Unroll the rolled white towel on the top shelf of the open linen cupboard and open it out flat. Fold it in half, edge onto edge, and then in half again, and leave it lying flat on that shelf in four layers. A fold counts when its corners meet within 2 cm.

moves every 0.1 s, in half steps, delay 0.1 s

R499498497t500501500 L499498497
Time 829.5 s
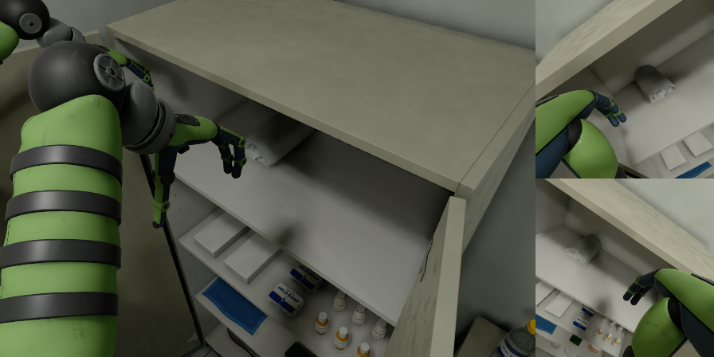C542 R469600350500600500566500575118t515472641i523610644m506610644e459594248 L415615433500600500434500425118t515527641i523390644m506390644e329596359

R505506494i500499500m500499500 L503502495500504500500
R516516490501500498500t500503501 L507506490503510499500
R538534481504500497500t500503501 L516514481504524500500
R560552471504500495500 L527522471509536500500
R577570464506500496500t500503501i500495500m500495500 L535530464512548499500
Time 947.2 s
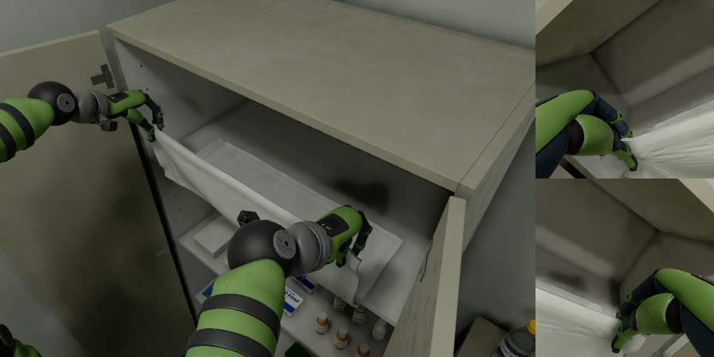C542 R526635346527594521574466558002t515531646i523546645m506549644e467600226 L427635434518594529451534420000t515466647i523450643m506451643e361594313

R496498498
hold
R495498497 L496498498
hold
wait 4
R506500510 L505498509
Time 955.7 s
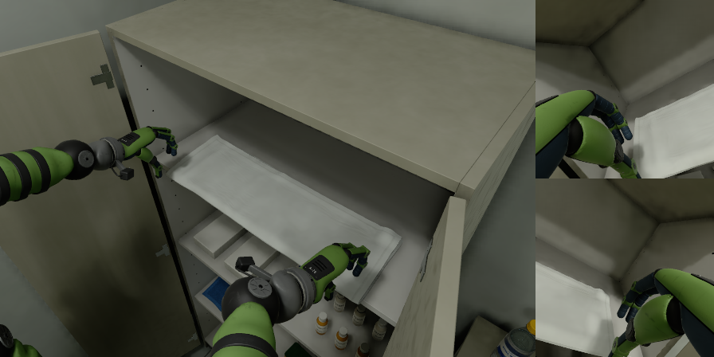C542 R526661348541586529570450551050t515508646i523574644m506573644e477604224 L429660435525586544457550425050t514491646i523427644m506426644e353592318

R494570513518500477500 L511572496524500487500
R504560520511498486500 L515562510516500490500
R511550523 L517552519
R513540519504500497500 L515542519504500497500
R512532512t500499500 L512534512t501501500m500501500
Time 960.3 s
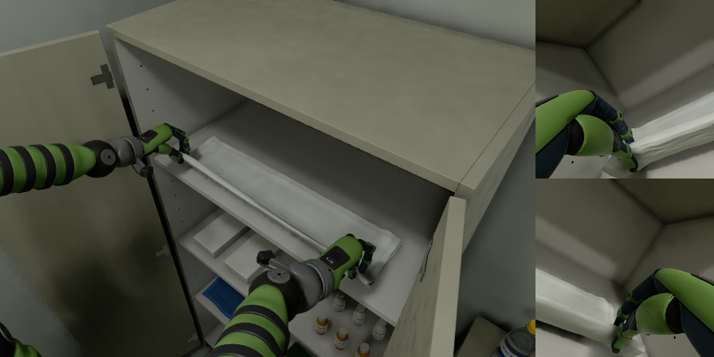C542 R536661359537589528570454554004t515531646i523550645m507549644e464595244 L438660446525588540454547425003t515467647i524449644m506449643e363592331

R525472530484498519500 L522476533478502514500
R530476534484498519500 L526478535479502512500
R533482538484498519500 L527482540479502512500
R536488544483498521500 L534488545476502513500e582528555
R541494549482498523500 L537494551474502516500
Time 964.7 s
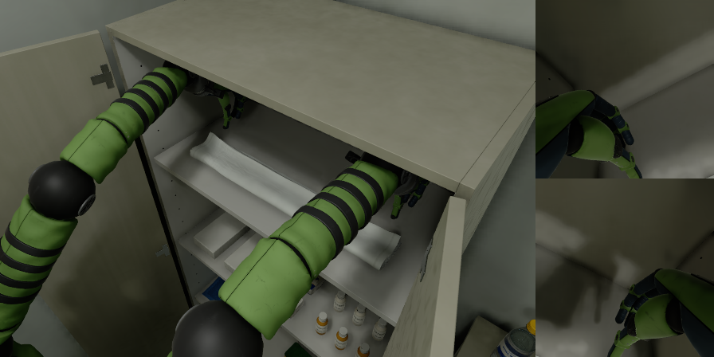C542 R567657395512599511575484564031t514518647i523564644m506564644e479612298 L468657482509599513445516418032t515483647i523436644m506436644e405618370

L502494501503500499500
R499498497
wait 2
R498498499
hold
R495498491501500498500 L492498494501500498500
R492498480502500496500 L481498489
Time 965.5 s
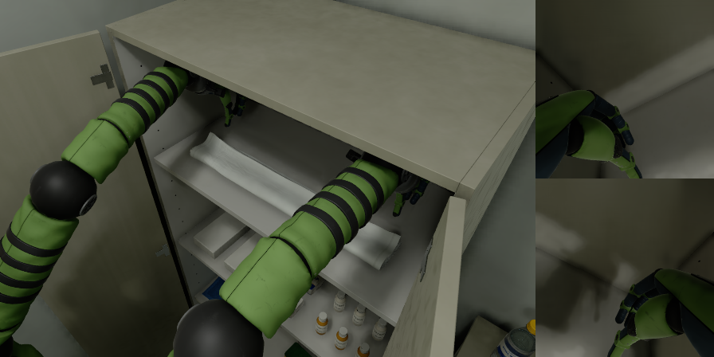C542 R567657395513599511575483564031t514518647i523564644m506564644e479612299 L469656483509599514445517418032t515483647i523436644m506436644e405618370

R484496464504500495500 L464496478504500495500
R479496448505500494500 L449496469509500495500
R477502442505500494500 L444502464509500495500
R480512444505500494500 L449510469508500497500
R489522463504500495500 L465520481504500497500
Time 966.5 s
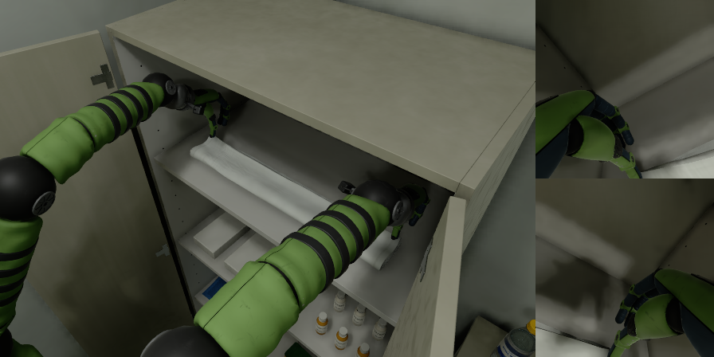C542 R565664384518597515574476563031t515518647i523564644m506564644e474605287 L458663479514597520446524419032t515483647i523436644m506436644e395608362

R512518508 L504520511
R507514508 L504516506
R505508504
R501504503 L500506500
hold
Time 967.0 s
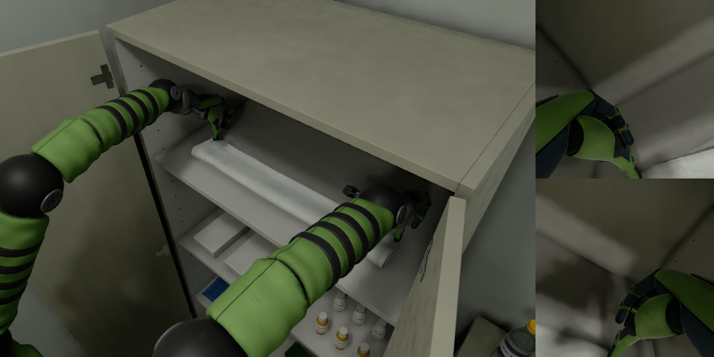C542 R568667386518597515574476563032t515517647i523564644m506564644e476606290 L459667481514597520446524419032t515482647i523436644m506436644e396609364

hold
hold
Rt501500500
hold
hold
Lt500501500
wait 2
R498496499 L498496499t500501499
R498492499 L498490499
R498484499 L498484499
R498478499t499500500 L498476499t500503500e510506498
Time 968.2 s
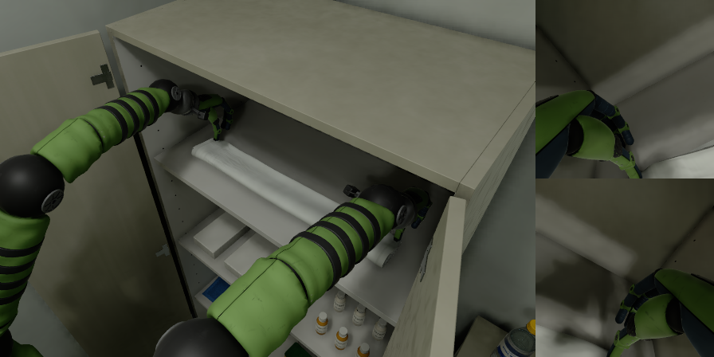C542 R568667386518597515574476563032t515517647i523564644m506564644e476606290 L459667481513597520446524419031t515481647i523436644m506436644e396609364

R500472500 L500472500
R499470502 L502468501t500502500
R501470507499500502500 L508468502499500502500
R498470513498500504500 L513468504496500503500t500499500
R499470520495500506500 L523468507493500505500
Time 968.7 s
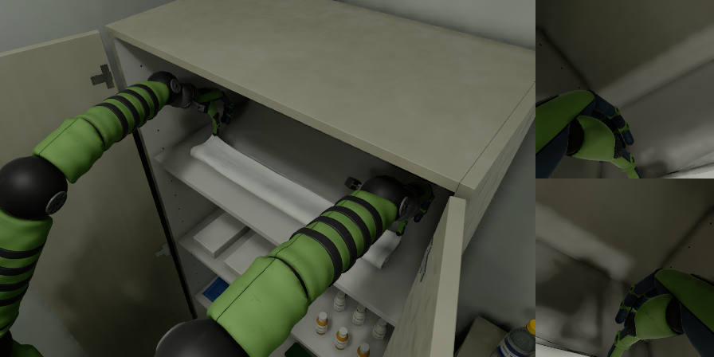C542 R568662387518597515574477563032t514517647i523564644m506564644e477607290 L460661481513597520446524419033t515484647i523436644m506436644e398611364

R499472521495500506500 L529470509491500505500
R499478520493500505500 L525478508493500505500
R498482514496500505500 L518484504494500504500
R497490507
hold
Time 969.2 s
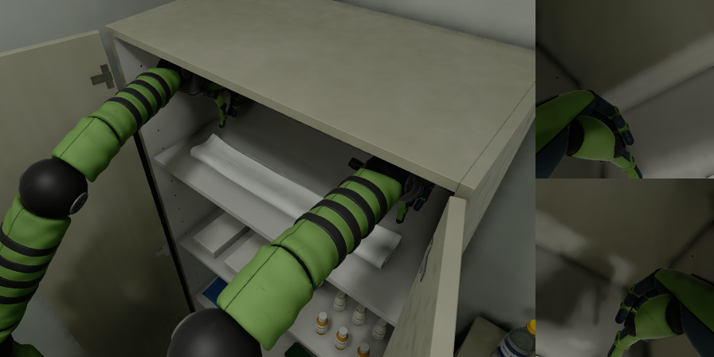C542 R568657391514598511575482564032t514517647i523564644m506564644e479611295 L465656483509598515445517418032t515483647i523436644m506436644e403616370

R498496499
R498498499
hold
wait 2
R490494489504500497500t500498500i500502500m500502500 L492492489504500497500t500502500i500498500m500498500
R477488478505502494500t500497500i500503500m500503500 L483488476507498495500t500503500i500497500m500497500
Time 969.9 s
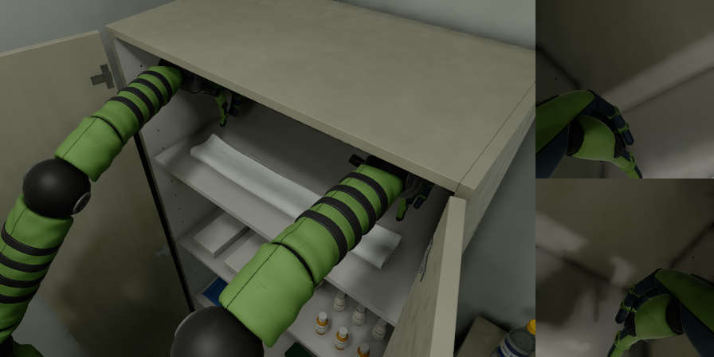C542 R568657392513598511575482564032t514517647i523564644m506564644e479611295 L465656483509599514445517418032t515483647i523436644m506436644e403616370

R458478458510502489500t500494500i500506500m500506500 L466478455513498491500t500506500i500494500m500494500
R442470441511502486500t501497500i500503500m500503500 L452470434519498489500t500502500i500498500m500498500
R428468423512502484500t501493499i500506500m500506500 L437468419519498489500t500506499i500494500m500494500
R419470414511502486500t500497499i500503500m500503500 L430470406516498490500t500503500i500497500m500497500e423434392
R412472406510502489500t500492499i500507500m500507500e437452377 L422474400510496494500t500508499i500492500m500492500e422444391
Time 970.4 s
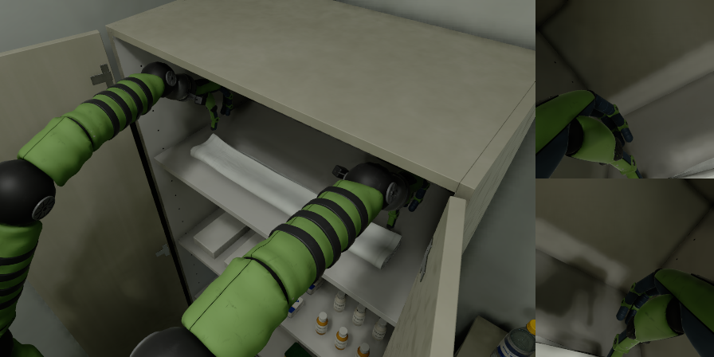C542 R559652382522596518574471561046t515510646i523571644m506572644e466599278 L457651472516596525448529420046t515489646i523428644m506428644e390602351

R408476405505502494500t500497500i500502500m500502500e463466360 L419476396506498496500t500503500i500498500m500498500e422454391
R404476400504502497500t500492499i500506500m500506500e490482342 L416476393503498499500t500506499i500494500m500494500e419462392
R403478398501502498500t500497500i500502500m500502500 L413478389503498499500t500503500i500498500m500498500
R403478398501502498500t500493499i500507500m500507500 L414478388t500508499i500493500m500493500
R405480398501502498500t500498499i500503500m500503500 L413476387503498499500t500503500i500498500m500498500
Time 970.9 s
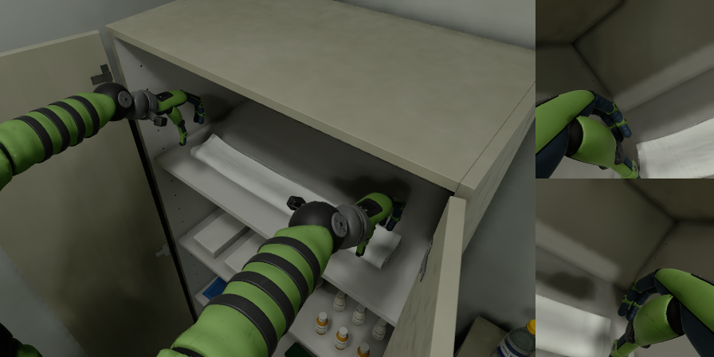C542 R539647361527594522573465559060t515503646i523578644m506578644e464595244 L440647450519594529450535420060t515497646i523422644m507422644e371594328

R404478400501502498500t500493499i500507500m500507500 L413476389502498501500t500506499i500493500m500493500
R405476398501504498500t500497499i500503500m500503500 L413476389502496501500t500503499i500497500m500497500
R406474401501504498500t500492498i500507500m500507500 L414476394502496501500t500507498i500492500m500492500
R412474406t500498499i500502500m500502500e540562404 L420476399t500503499i500497500m500497500
R428480423499502497500t500493499i500507500m500507500e529548430 L434480420503498499500t500507499i500493500m500493500
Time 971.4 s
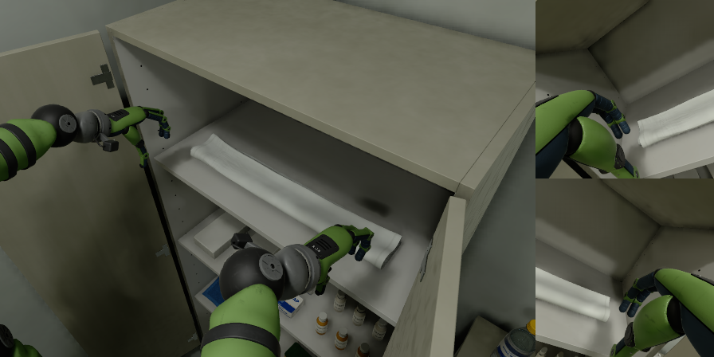C542 R518642339529593524574463556077t515495644i523587644m506587644e478609215 L421642425519593532452537420079t515506644i523412644m507412644e357596302

R446486445t500493499i500506500m500506500 L453486442t500506499i500495500m500495500
R470492470 L473490469
Li500498500
hold
hold
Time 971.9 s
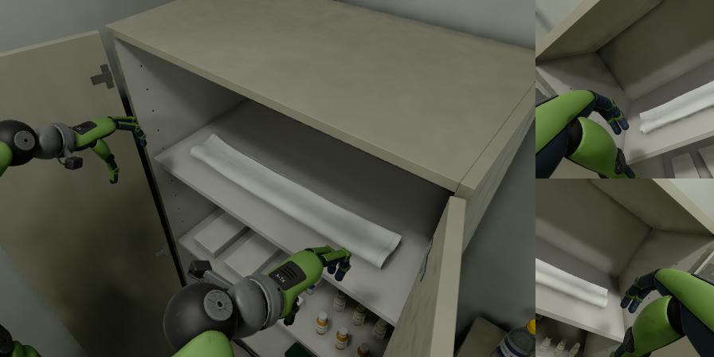C542 R511641331530593523574462556089t515489643i523593644m506593644e480614208 L414640418519592533453538420089t514511643i523407644m507407644e353599293

R497498501500500500500
hold
hold
L497500501
hold
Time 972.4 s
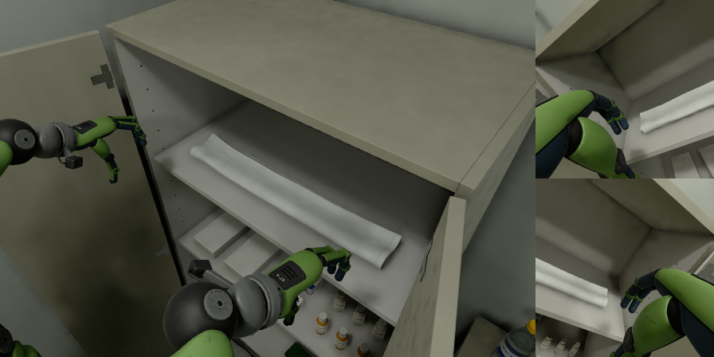C542 R511641331530593523574462556089t515488643i523593644m506593644e480613208 L415640418519593533453538420090t514512643i523407644m507407644e354599293

hold
hold
L496500500
hold
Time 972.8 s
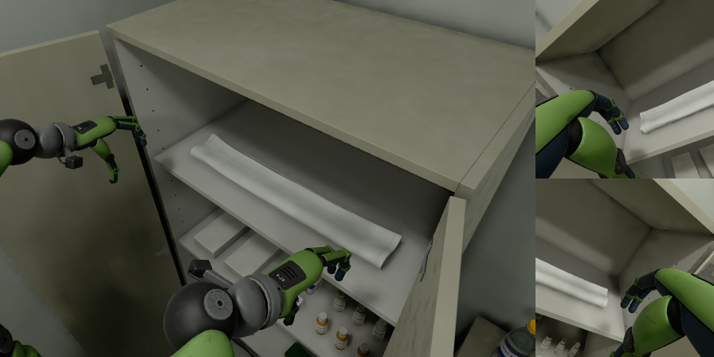C542 R511641331530593523574463556089t515488643i523593644m506593644e480613208 L415640418519593533453538420090t514512643i523407644m507407644e354599293

hold
L497500501
done
